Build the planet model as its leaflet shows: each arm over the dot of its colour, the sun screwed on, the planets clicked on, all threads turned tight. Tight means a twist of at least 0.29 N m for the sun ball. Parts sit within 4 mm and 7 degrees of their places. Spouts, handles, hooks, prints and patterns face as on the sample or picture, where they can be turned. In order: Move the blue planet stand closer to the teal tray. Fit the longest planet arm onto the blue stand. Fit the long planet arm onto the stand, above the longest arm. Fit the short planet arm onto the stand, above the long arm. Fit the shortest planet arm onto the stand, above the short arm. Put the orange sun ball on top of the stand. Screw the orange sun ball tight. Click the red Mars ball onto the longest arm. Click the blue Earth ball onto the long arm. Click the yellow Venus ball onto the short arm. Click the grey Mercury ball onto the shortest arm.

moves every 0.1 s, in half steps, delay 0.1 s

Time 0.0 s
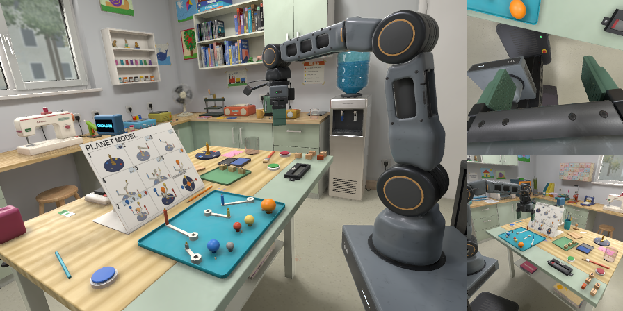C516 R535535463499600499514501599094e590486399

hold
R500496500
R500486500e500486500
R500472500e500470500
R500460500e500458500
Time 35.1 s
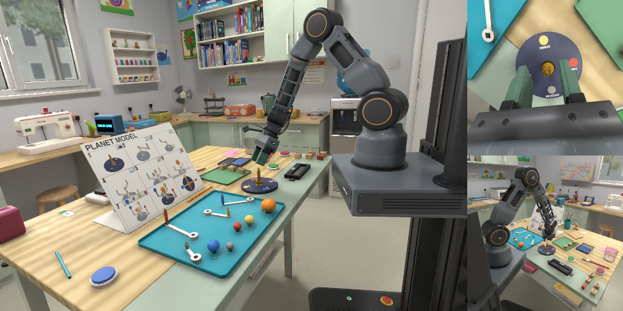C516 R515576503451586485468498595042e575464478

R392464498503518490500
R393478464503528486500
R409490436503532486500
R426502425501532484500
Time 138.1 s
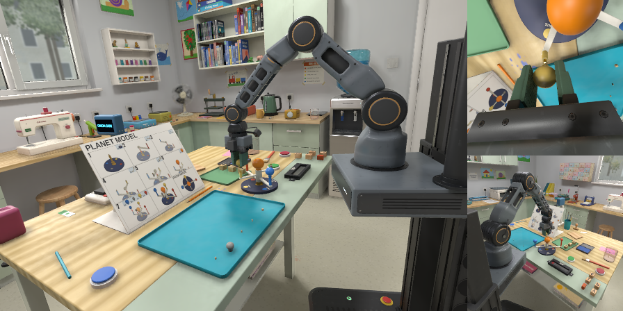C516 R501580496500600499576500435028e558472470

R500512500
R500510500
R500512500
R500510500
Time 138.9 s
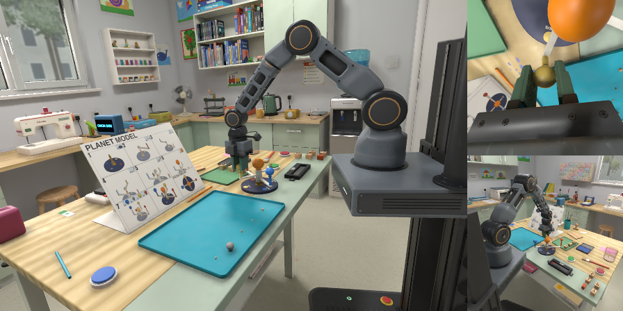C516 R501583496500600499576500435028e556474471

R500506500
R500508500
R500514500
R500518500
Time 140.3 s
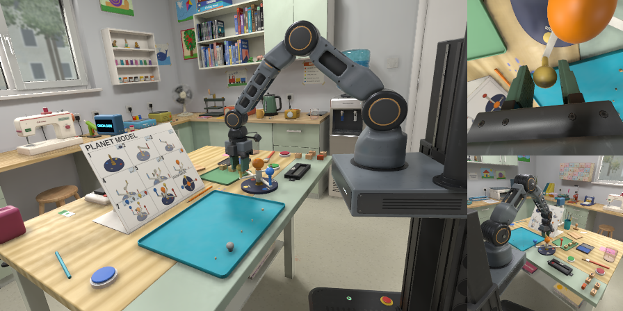C516 R501584496500600499576500435042e556475471

hold
R500496498
R499476492
R498454478500498500494
R493452441500492500500
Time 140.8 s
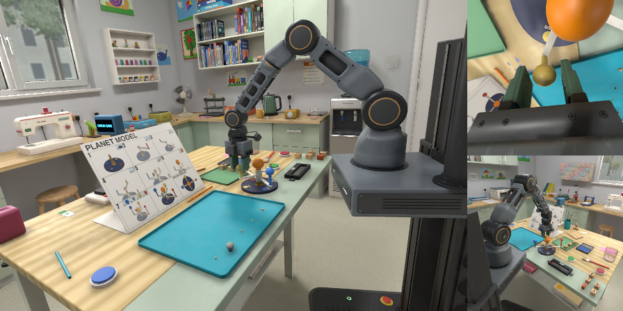C516 R501582495500600499576500435042e557474471

R489464403500488500500
R487484376500486498500
R486498370500484500500
R486510370498484500500
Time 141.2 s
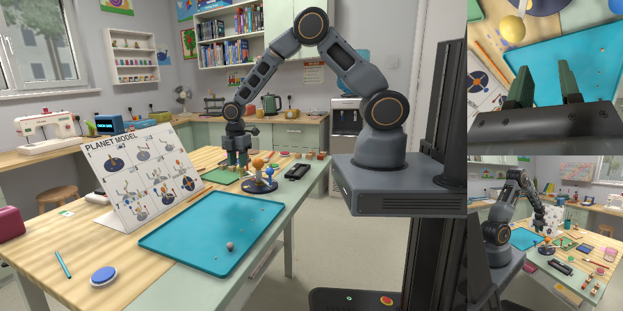C516 R499575474500600500582500442036e559468458

R486516368498484500500
R486522368498484500500
R486528368500486500500
R486532370500486500500
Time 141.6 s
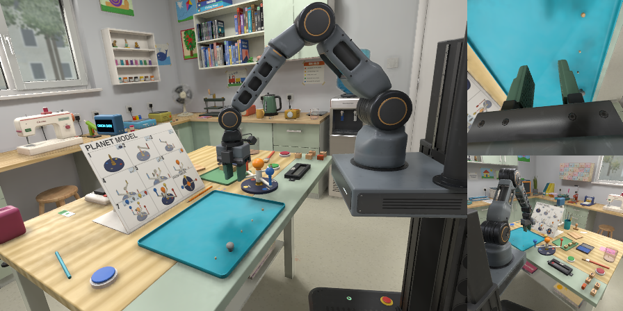C516 R496577450500600500587500451036e557469449

R486536370498484500500
R486540372498484500500
R485544376498486500500
R486548384498488502500
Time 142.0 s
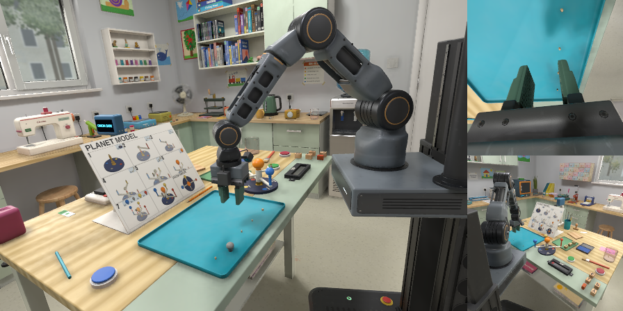C516 R494584423501600500592499461036e552475436

R489550401498488502500
R492544429500490500500
R494536457
R496524480
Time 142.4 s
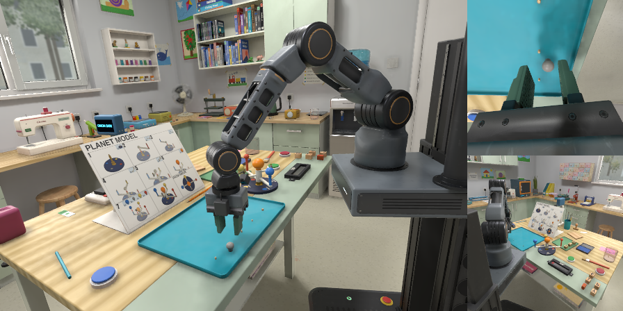C516 R492594402501600500595499469036e548485424

R499512494
hold
R500502500
hold
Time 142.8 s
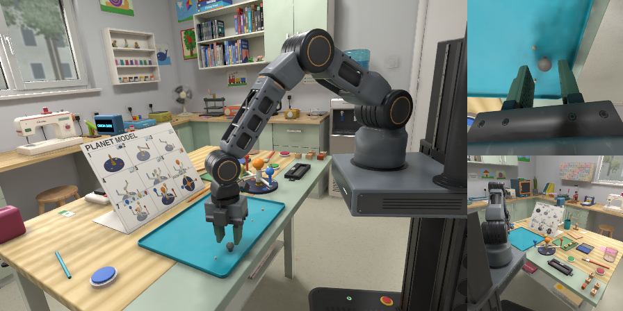C516 R491597400501600500595499469036e546488423

hold
R498512500
R498524500
R500530500
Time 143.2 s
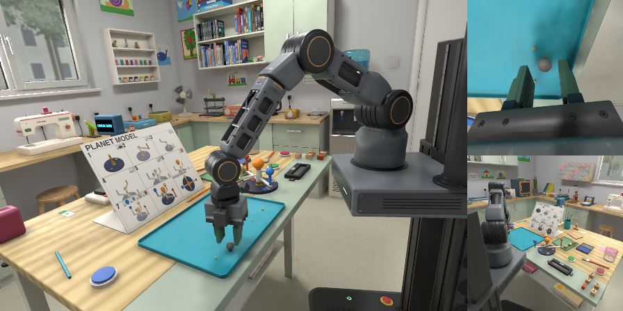C516 R491599400501600500595499469036e545489422

R502526502
R500516502
R500506500
hold
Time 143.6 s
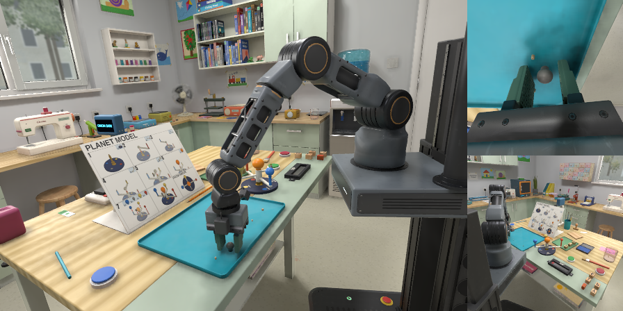C516 R491603400501600500595499469036e544492422

R500498500500500500464
hold
R500500500
hold
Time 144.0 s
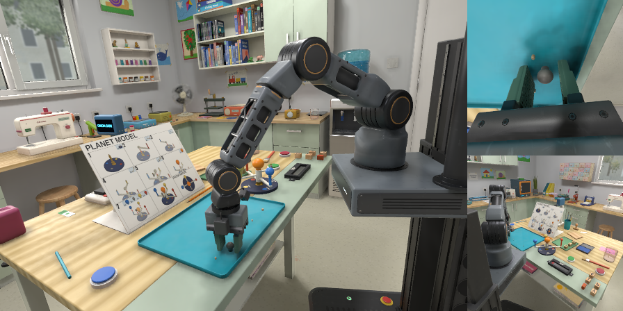C516 R491603400501600500595499469036e544492422

hold
hold
hold
hold
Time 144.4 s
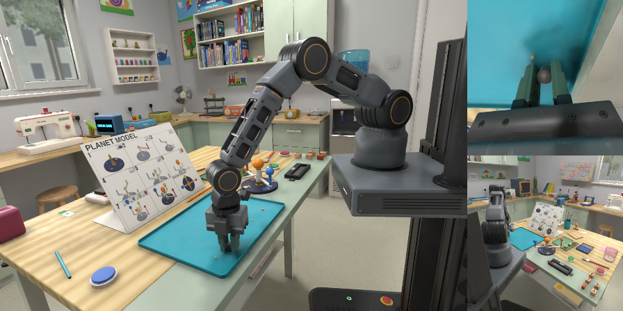C516 R491603400501600500595499469018e544492422

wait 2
R505476512
R510452527500504500500
R523440560498510502500
R536442592500514500500
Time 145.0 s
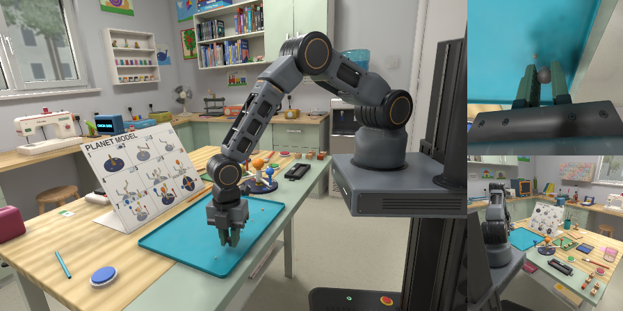C516 R492599402500600500595500468018e546487424

R544446612500516500500
R545450619500518498500
R547456621500518498500
R547460623502518498500
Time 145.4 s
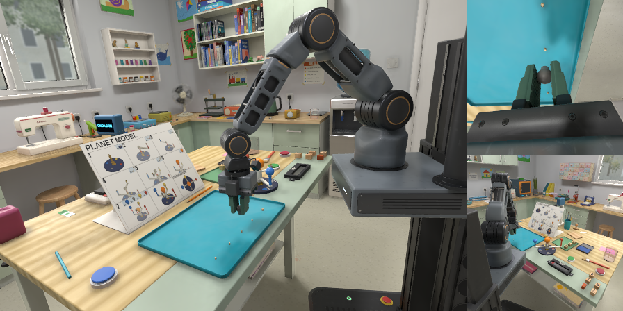C516 R500587423500600499591500458018e554473436

R549464625502518500500
R549468625502518500500
R549470627502518498500
R549472627502520498500
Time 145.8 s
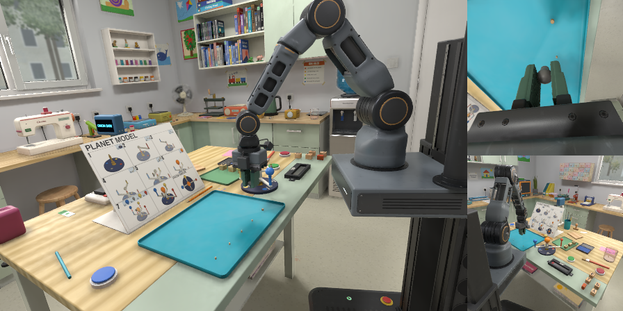C516 R510580449499600499584500446018e564464449

R549476627500520498500
R549480629500518500500
R548484631502518500500
R551492629502520498500
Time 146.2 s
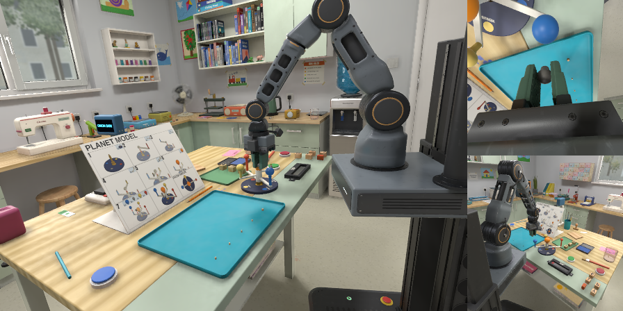C516 R520574475500600498576499435018e572460460

R547502621502518498500
R540514608502516498500
R529526579502512500500
R518532548
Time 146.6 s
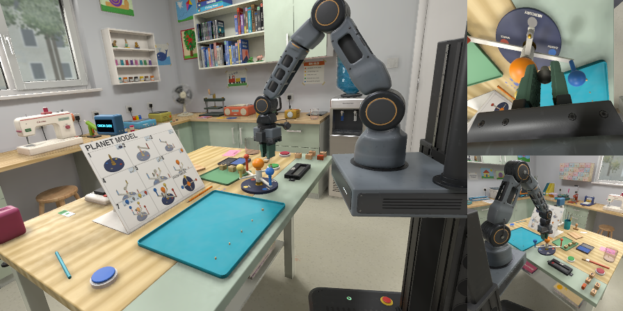C516 R530575502500600499566499425018e575461472

R506524521500502500500
R501512506
hold
hold
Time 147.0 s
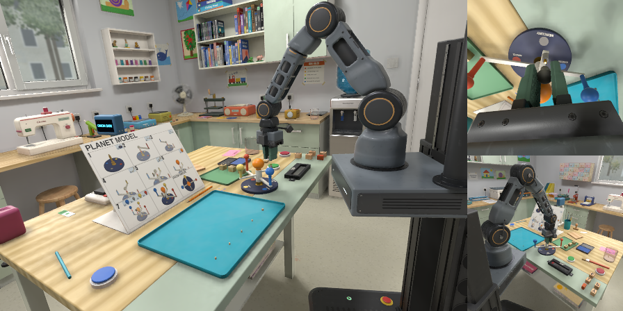C516 R532579506500600499565500424018e574463474

hold
R500502500
R500508500
R500512500
R500512500
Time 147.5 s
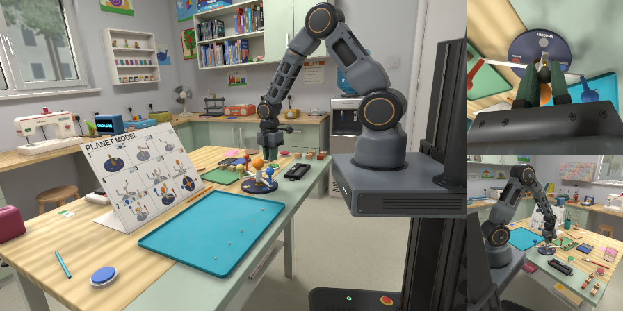C516 R532580506500600499565500424018e573463475

R500512500
R500512500
R500510500
R500508500
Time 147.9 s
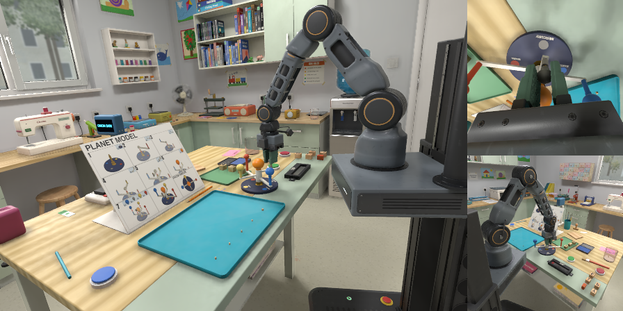C516 R532583506500600499565500424018e572465476

R500506500
R500506500
R500506500
R500506500
